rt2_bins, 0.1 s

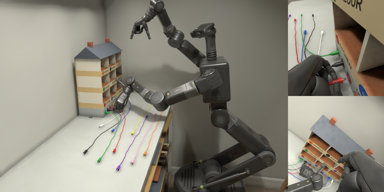R 497 83 497, 0 0 -100, 100 0 0, 72, tips 15 -12 123, 15 106 124, 6 44 74, -10 40 66, -21 39 60. L 676 127 15, 50 -6 -87, 3 -100 9, 0, tips 18 -35 106, 18 -56 108, 6 -45 62, -10 -43 55, -22 -42 50. Base. Camera 156 1629 602, 19 -94 -30, -98 -20 -1

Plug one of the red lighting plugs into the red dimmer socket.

0 128 128 128 128 128 128 64 128 128 128 128 128 128 128 128 128 128 128 128 128 128 128 130 128 128 128 128 128 254 128 128 128 128 128 128 128 128 128 128 128 128 128 128 128 128 128 128
